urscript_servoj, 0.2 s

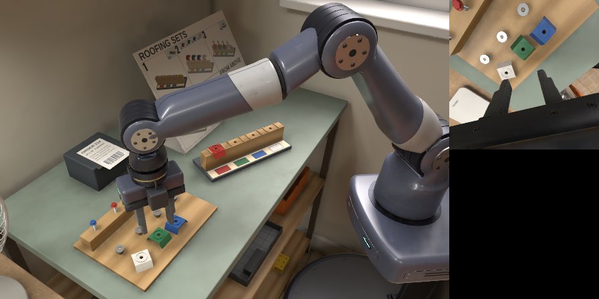R joints -10 52 53 0 76 77, 635 103 104, -1 0 -100, -92 -39 1, 44. Torso joints 455. Base. Camera 554 616 672, -8 -79 -61, -100 9 1
servoj([-0.1756, 0.8995, 0.9210, 0.0025, 1.3270, 1.3485])
rq_move(153)
set_torso([0.455])
set_base([0.000, 0.000, 0.0000])

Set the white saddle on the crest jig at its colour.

servoj([-0.2268, 0.9933, 0.8036, 0.0010, 1.3439, 1.4172])
